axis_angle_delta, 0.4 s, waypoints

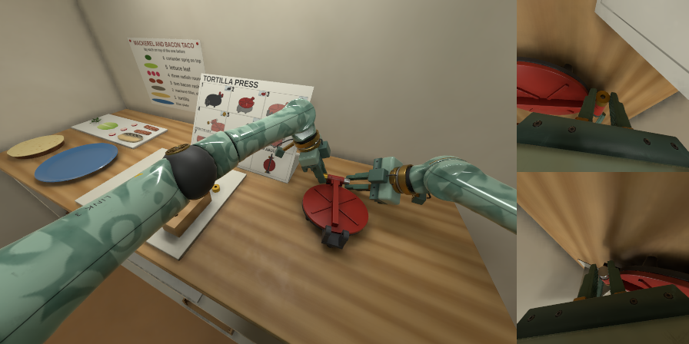R 640 -181 40, 51 58 -63, -82 12 -56, 19. L 651 -98 44, 5 -48 -87, 98 -14 14, 24. Base. Head 11 40. Camera 202 15 405, 76 15 -64, 19 -98 0

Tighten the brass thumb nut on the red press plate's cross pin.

right position: 0.1 0.1 -0.2; rotation: 0.15 0.99 0.01 26.4; gripper: 0.0
left position: 0.1 0.1 -0.1; rotation: -0.12 -0.99 0.03 15.8; gripper: 0.0
base: 0.0 0.0 0.0
head: -0.1 0.0
